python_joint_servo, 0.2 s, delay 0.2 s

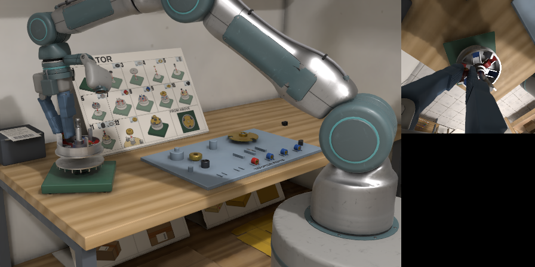R joints -22 49 59 0 78 -91, 655 256 123, -10 -5 -99, -91 -40 12, 11. Torso joints 107. Base. Camera -404 795 460, 71 -65 -28, -68 -74 1
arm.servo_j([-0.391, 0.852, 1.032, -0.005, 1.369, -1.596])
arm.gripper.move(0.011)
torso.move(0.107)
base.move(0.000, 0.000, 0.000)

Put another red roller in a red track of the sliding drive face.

arm.servo_j([-0.389, 0.847, 1.040, -0.006, 1.366, -1.598])
arm.gripper.move(0.009)
